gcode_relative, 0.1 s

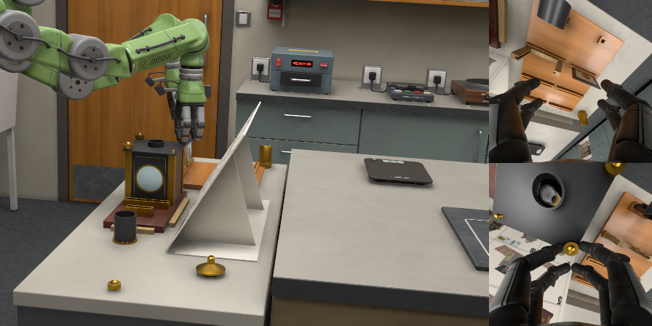R 493 245 165, 0 0 -100, -43 90 0, 22, tips 17 -18 145, 18 20 147, -18 8 142, -18 -8 142. L 439 468 172, 18 8 -98, -38 92 0, 93, tips 18 54 147, 18 -54 146, -18 -54 147, -18 54 147. Base. Camera 768 -1437 543, -7 97 -25, 99 9 6

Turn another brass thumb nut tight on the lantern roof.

T1 G91 G1 X0.0 Y0.0 Z0.0 A0.0 B0.0 C0.0 S31.4
T1 M100 (thumb) 1.0 -1.3 0.8
T1 M100 (middle) 0.0 4.5 1.8
T1 M100 (ring) 0.0 -4.5 1.8
T2 G91 G1 X0.0 Y0.0 Z0.0 A0.0 B0.0 C0.0 S93.0
